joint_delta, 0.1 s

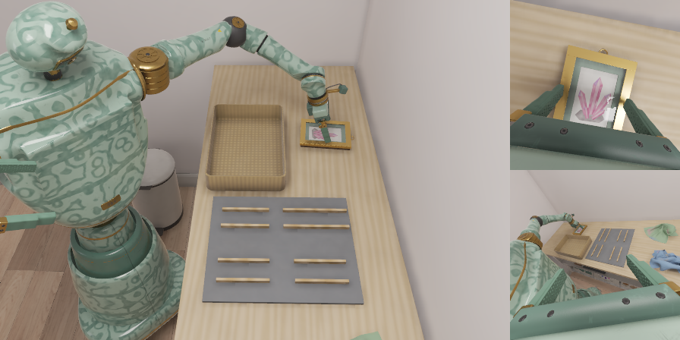R joints 84 59 -26 115 -83 99 -35, 389 -181 475, 12 85 -51, 97 -22 -13, 110. L joints 89 96 -110 73 -99 50 4, 337 737 40, 26 21 -94, 64 -77 0, 110. Torso joints 297. Base. Camera 994 -254 1028, -50 48 -72, 70 72 0

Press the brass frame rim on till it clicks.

R500500500500500500500500 L494491489491516482502501 B500500500
